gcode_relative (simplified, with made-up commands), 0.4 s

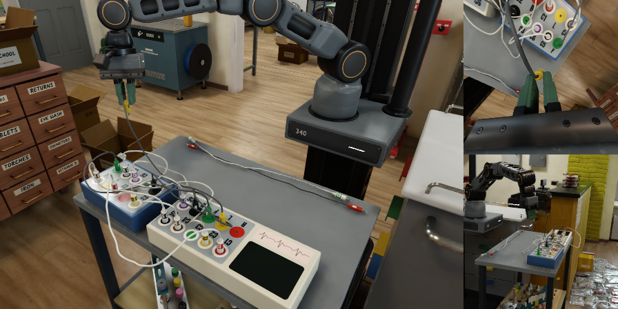R 574 -345 1082, 15 14 -98, 67 -74 -1, 11. Base. Camera 1004 283 1372, -69 -50 -53, -59 81 1

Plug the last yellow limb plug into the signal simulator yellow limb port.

G91 G1 X39.8 Y1.8 Z-12.4 A7.6 B-8.6 C-12.0 S7.4
